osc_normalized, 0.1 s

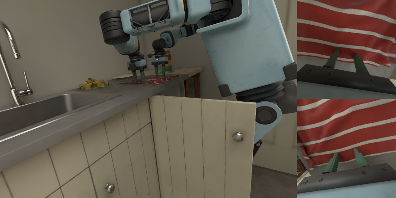R 463 -122 926, 1 11 -99, 99 -10 -1, 47. L 487 91 926, 0 -10 -99, -99 10 -1, 47. Base. Camera -70 836 1064, 54 -80 -26, -84 -53 -12

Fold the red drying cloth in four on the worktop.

[0.000, 0.000, -0.008, 0.000, 0.000, 0.000, 0.14, -0.003, -0.001, -0.010, 0.000, 0.000, 0.000, 0.14, 0.000, 0.000, 0.000]
